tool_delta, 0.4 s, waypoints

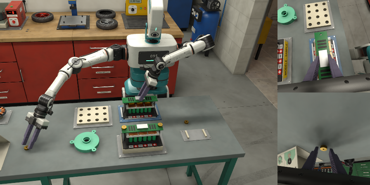R -567 1065 966, -36 77 -54, 83 0 -56, 40. L 50 962 1296, -39 92 -5, -15 -1 99, 31. Base. Camera 1094, 2 58 81, 100 -4 0

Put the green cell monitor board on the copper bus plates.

R506500508500500500500 L494500514500500500492 B500500500
